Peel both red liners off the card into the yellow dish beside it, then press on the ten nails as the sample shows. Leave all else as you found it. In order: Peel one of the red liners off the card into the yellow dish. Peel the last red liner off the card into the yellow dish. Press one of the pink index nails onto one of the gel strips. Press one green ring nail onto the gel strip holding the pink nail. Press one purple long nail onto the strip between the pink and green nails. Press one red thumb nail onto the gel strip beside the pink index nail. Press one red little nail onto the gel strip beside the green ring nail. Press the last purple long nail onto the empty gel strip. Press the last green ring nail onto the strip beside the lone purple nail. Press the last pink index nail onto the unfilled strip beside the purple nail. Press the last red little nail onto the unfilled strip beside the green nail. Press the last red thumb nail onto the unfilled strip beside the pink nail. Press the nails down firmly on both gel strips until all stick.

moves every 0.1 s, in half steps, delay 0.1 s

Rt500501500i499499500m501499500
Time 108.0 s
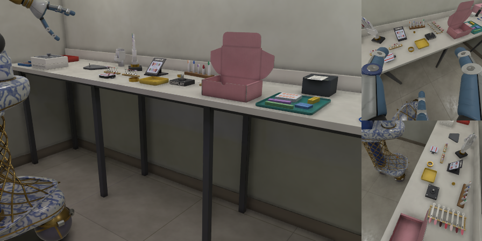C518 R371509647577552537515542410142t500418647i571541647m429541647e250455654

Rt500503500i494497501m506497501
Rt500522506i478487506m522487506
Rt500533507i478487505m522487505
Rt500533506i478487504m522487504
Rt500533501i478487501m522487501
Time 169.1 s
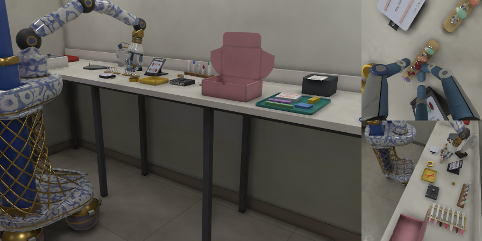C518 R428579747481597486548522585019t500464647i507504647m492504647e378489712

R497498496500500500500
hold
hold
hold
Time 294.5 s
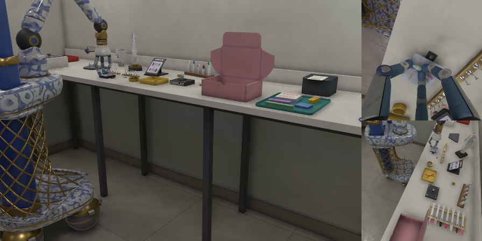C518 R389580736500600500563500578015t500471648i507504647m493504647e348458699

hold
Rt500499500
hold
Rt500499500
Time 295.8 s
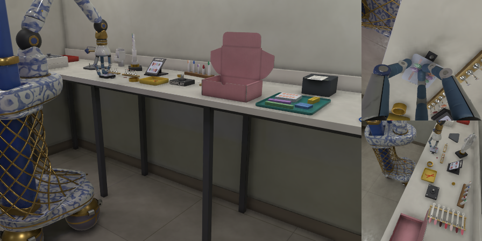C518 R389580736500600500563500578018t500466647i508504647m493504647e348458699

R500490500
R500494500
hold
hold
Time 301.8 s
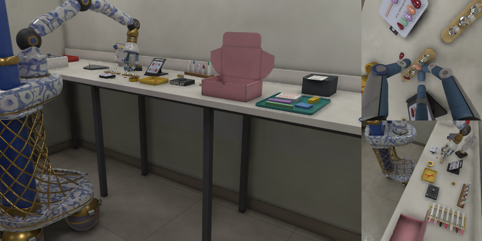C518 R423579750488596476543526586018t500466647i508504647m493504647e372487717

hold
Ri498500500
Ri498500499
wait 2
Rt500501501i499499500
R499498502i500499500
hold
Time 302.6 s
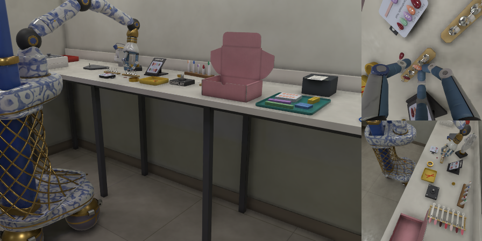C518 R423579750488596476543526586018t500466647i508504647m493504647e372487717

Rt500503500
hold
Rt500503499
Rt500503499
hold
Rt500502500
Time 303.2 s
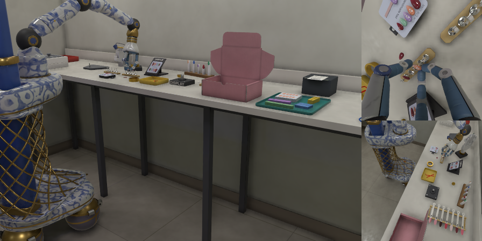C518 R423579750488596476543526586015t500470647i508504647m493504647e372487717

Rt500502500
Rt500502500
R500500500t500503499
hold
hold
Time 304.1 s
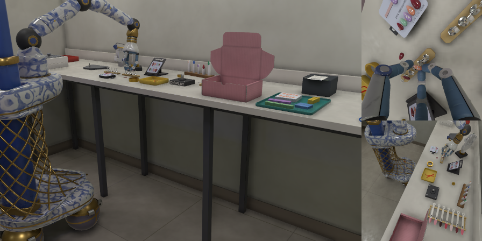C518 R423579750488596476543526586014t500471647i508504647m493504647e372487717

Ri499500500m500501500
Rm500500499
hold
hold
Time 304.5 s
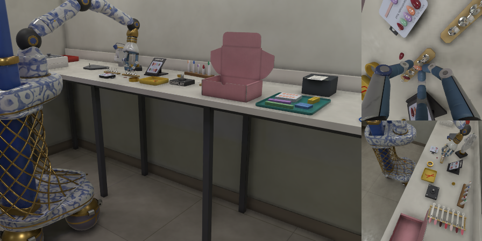C518 R423579750488596476543526586015t500472647i508505647m492504646e372487717

Rm501500500
Ri499498499
R500498500
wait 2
R501496498t500502500
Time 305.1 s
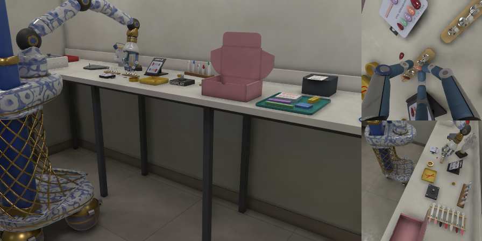C518 R423578750488596476543526586014t500472647i508504647m493505647e372487717

hold
R500496500
hold
hold
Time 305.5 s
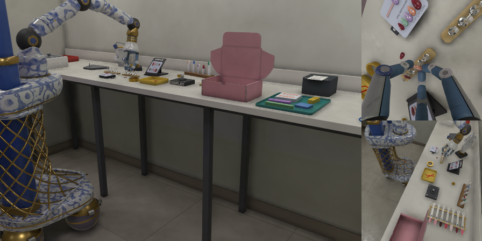C518 R423578750488596476543526586014t500472647i508504647m493505647e372486717

R500498500
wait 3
R500488500
R496476498
R486468493503502499500
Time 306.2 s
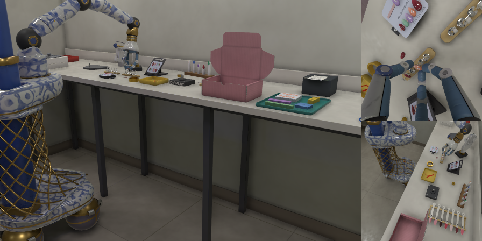C518 R423575750489596476543526586014t500472647i508504647m493505647e371485717

R472470485506506497500
R451480472511510492500
R430496461515514492500
R417504456518516491500
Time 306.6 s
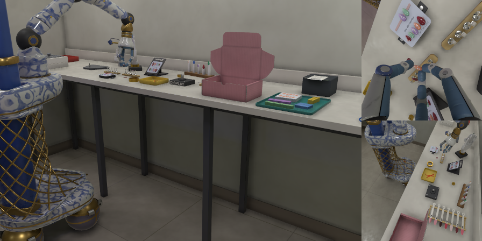C518 R413572745492598485550518585014t500472647i508504647m493505647e362471709

R418506455519516490500
R430510457516514490500
R448514461512512495500
R465518468508508497500
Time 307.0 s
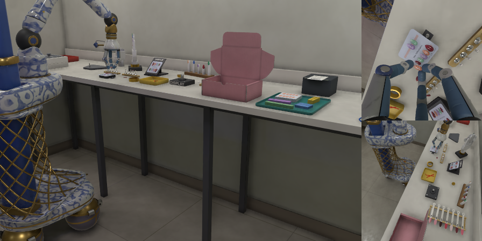C518 R399574737498600497559504581014t500472647i508504647m493505647e351459699

R474518473505506498500
R483514480504504497500
R490510488
R497504494
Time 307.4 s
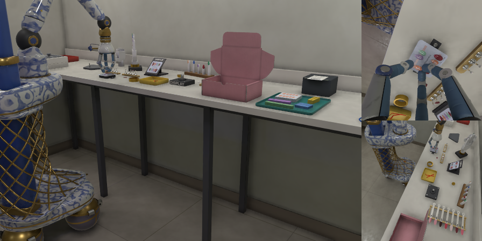C518 R395577732500600500562500579014t500472647i508504647m493505647e349457696

R497502496502500501500
hold
R500500500500500500500
hold
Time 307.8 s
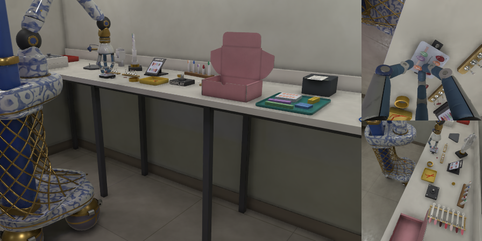C518 R395577732500600501562499579014t500472647i508504647m493505647e349457696

hold
hold
R500504500
R500510500500502500500
R500514500
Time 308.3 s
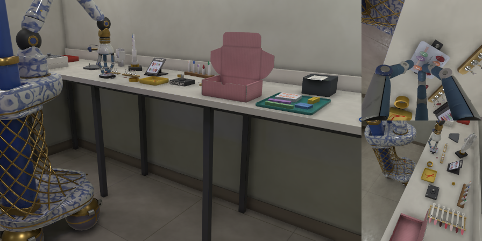C518 R395578732500600501562500578014t500472647i508504647m493505647e350457696

R500514500500502500500
R500510500500502500500
R500506500
hold
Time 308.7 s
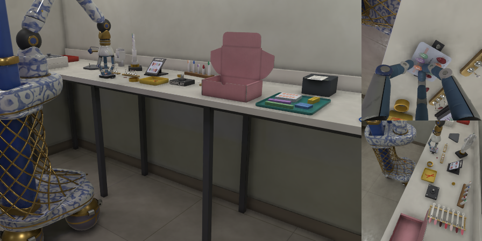C518 R395580732500600501563500577014t500472647i508504647m493505647e351458697

hold
Rt500499500i499500500
hold
hold
Rt500499500
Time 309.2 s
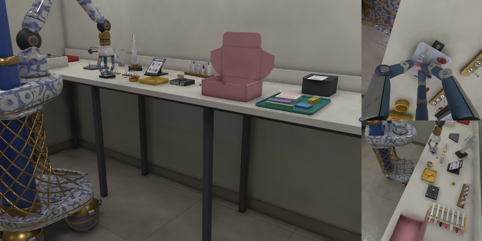C518 R395580732500600501563500578015t500471647i507505647m493505647e351458697

Rt500499500
Rt500499500
Rt500499500
hold
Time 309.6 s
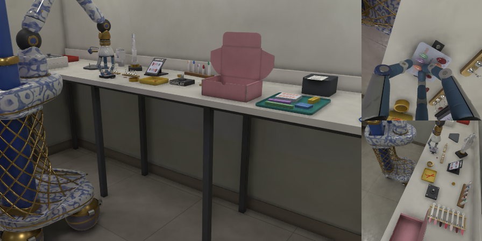C518 R395580732500600501563500577016t500470647i507504647m493504647e351458697

Rt500499500
hold
Rt500499500
hold
Rt500496500
R500496500
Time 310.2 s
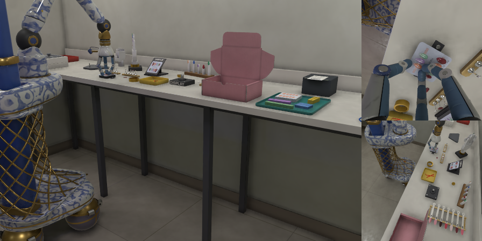C518 R395580732500600501563500577017t500468647i507504647m493505647e351458697

R500492500
R500490500
Rt500501500
R500496500
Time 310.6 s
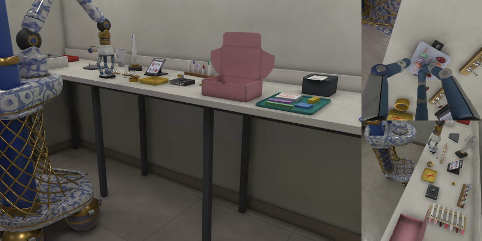C518 R395579732500600501563500578019t500465647i507505647m493505647e350458697

hold
hold
hold
R503496504504500497500
R505490507509500491500
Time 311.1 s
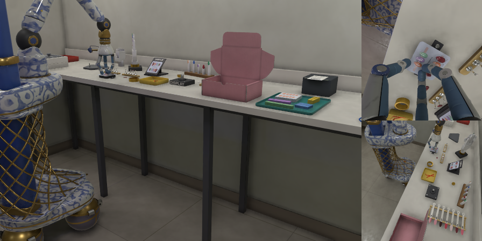C518 R395579732500600501563499578018t500466647i507505647m493505647e350457696

R509490514518498487500
R511494517523496483500
R510500515519498485500
R507504508512500490500
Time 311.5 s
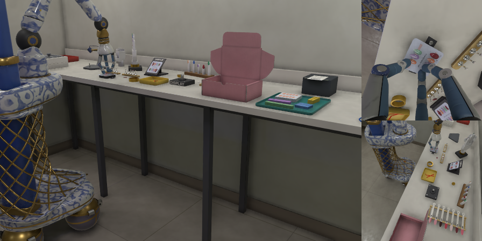C518 R397577735510599514561483577018t500466647i507505647m493505647e347455692

R503506504
R502506501
Rt500500499
R499506502
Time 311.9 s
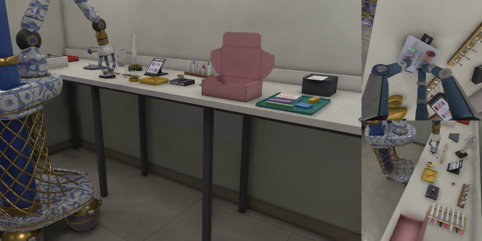C518 R398578736512598517561479577018t500466647i507505647m493505647e348455692

Rt500501499
R500506500t500502499
hold
Rt500501501
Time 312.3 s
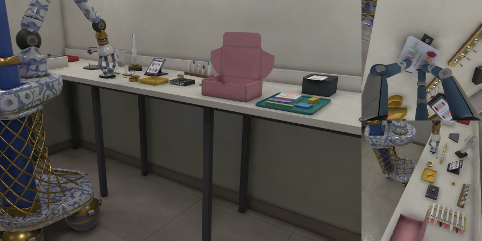C518 R398578736512598517561480577017t500467645i507505647m493505647e348455692

Rt500500502
Rt500500503
R501504503t500498503
Rt500497503
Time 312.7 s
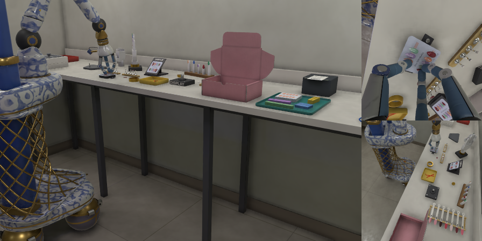C518 R398578736512598516561480577017t500468647i507505647m493505647e348455692

R501504503t500495502
R501496503t500494500
R504486502t500493499
R510476503t500495497
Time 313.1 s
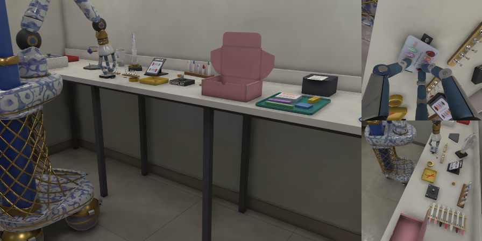C518 R398577736512598517561480577020t500463648i507505647m493505647e347455692

R519470508499504502500t500501499
R526478511495514506500t500504500
R532488512492524511500
R538492513491528513500
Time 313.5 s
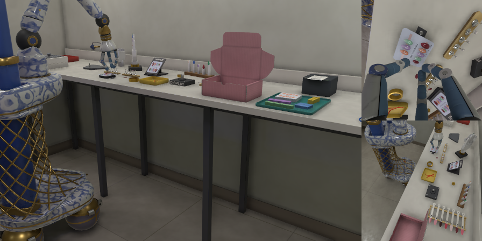C518 R403572738509599513569485571019t500465647i507505647m493505647e348456694

R545494517491530513500t500501500
R549494519491530513500
R548496521490530515500
R543496518490530515500
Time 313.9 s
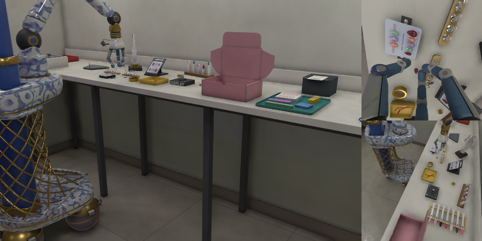C518 R413571742498600503585500553018t500466647i507505647m493505647e356462701

R540498519491528513500
R538502518492524511500
R536508521493522510500
R531514523494520508500
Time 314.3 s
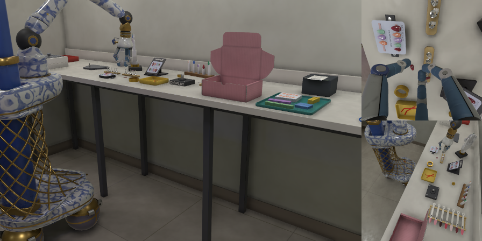C518 R420571746491600499592509539018t500466647i507505647m493505647e364472708

R525518522495516506500
R516514517497510505500
R508508511499506502500
R504504505500504500500
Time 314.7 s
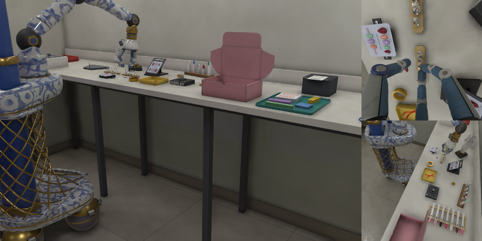C518 R424574749486599497594514530018t500466647i507505647m493505647e369479712

hold
R502502501
R500500500500500500500
hold
R500498500
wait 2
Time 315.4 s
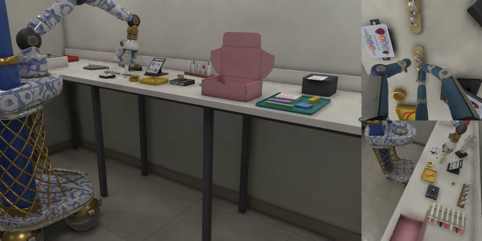C518 R424574750486599497595514529018t500466647i507505647m493505647e369479712

hold
R500506500
R500512500
R500514500
R500512500
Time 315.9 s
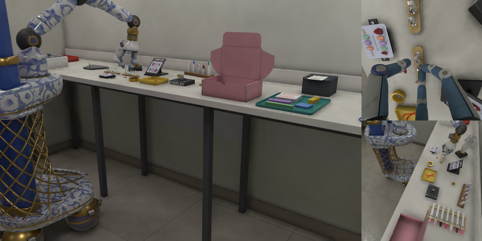C518 R424577750486599497595514529018t500466647i507505647m493505647e369480713

R498506499
hold
R497500496
R497500496
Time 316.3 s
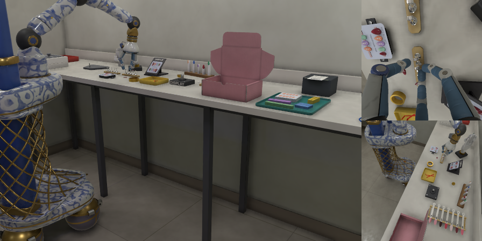C518 R424577749486599497595514529018t500466647i507505647m493505647e369480713

R497500496
Rm500499500
R499500497
hold
hold
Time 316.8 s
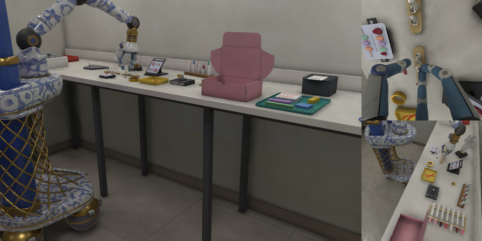C518 R423577749486599497595514529018t500466647i508505647m493505647e369479713

R498500499
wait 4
R502490501
R504482502
R506476501499496502500
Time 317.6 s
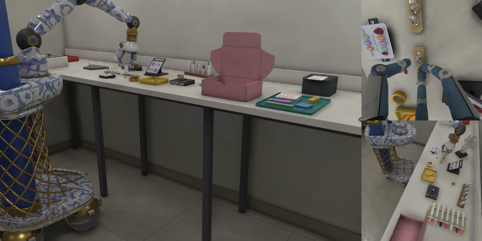C518 R424575749486599497595514529018t500466647i507505647m493504647e369479712

R507476499499488502500
R510484498498476504500
R509494496496468503500
R511500497495464504500
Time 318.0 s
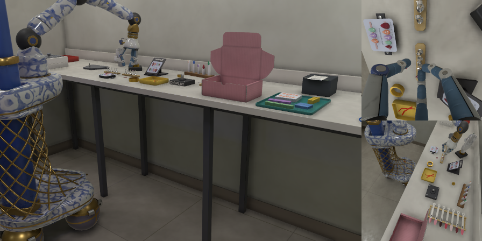C518 R425572748485599493589516543018t500466647i507505647m493504647e370480712

R511502497495462504500
R512504495495462504500
R512502495495462504500
R512502495497464505500
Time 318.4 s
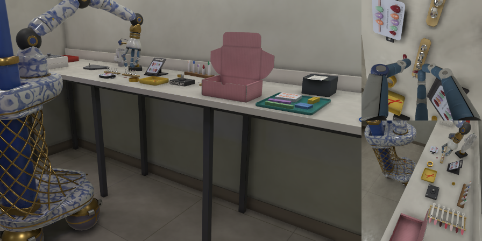C518 R428573747485598486573521565018t500466647i507504647m493504647e373484713

R512502495497464505500
R509502496495464504500
R509502496496462503500
R508502497496462503500
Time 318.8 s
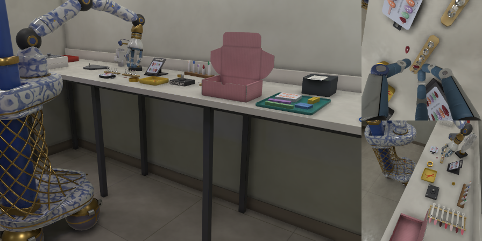C518 R430573746487597479549524584018t500466647i507504647m493504647e375487714

R506504497495466504500
R505506496496478503500
R505508496
R504506497500498500500
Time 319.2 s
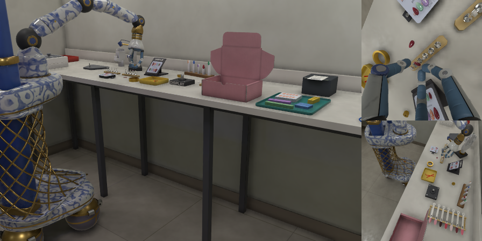C518 R431574745489596476537527589018t500466647i507504647m493504647e375488715

R501504498
R501502498
hold
R500500500
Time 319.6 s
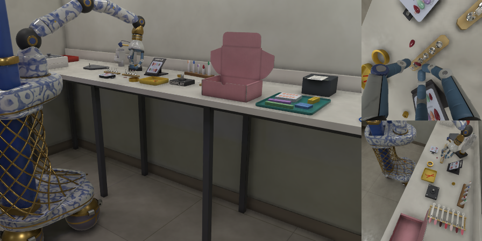C518 R431575745489596476537527589018t500466647i507504647m493504647e376489715

hold
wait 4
R499504497
R497508496
R498512495
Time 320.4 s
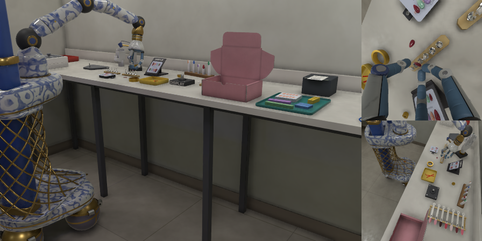C518 R431576744489596476537527589018t500466647i507504647m493504647e376489715

R498512495501502498500
R498512495
R497508496
R499504497
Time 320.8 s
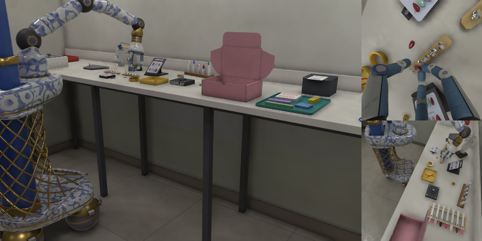C518 R431578743489596476538526589018t500466647i507505647m493504647e375488714

R501502498
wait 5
Rt500501501
Ri500499500
Ri500499500
Rt500502500i499500500
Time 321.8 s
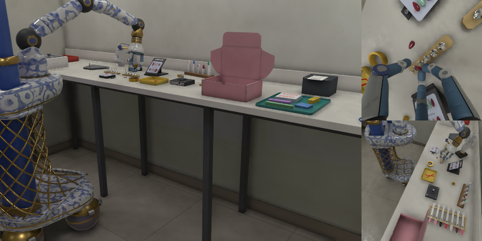C518 R431579743489596476538526589018t500466648i508504647m493504647e376488714

Rt500502500i499500500
Rt500502500
Rt500502500
Rt500502500
Rt500502500
Rt500502500
Rt500503500
hold
Rt500503500
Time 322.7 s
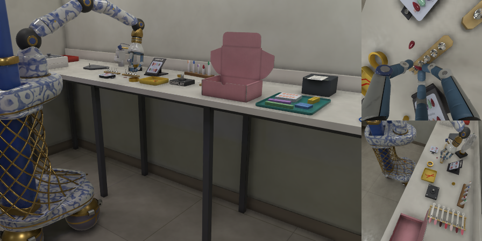C518 R431579743489596476538526589013t500473648i508505648m493504647e376488714

Rt500503500
R498500499t500503499
Rt500503499
Rt500503499
Rt500503499
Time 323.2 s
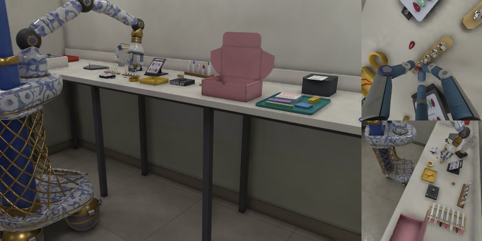C518 R431579743489597476538526589012t500475647i508505648m493504647e375488714

hold
Rt500503499
hold
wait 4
R500498500
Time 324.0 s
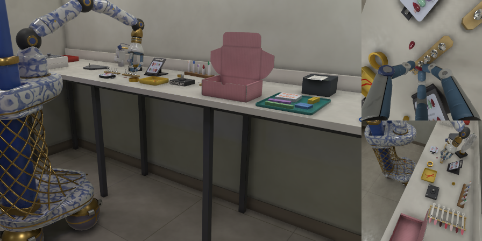C518 R431579743489596476538526589012t500476647i508505648m493505647e375488714

hold
R500498500
R500498500
R500496500
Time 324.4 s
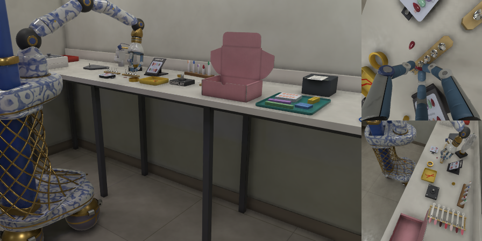C518 R431578743489596476538526589012t500476647i508505648m492505647e375488714

R500496500
R500496500
hold
R500498500
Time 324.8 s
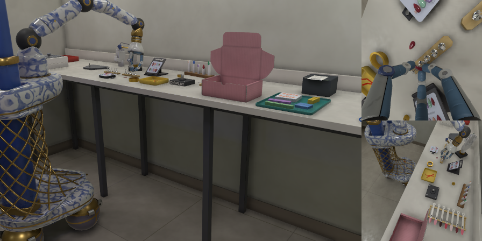C518 R431578743489596476538526589012t500476647i508505648m492505647e375488714

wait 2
R500486500
R498474499
R485468499501502498500
R467470498504506497500
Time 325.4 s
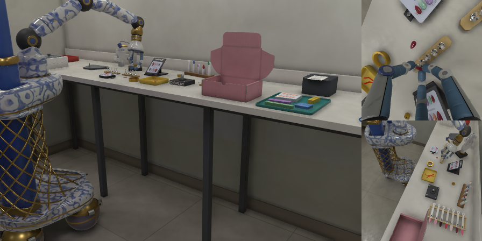C518 R430574743490597476538526589012t500476647i508505648m492505647e374485713

R440482498509510496500
R418494498512512495500
R403502499513514493500e441428467
R399504499513514493500
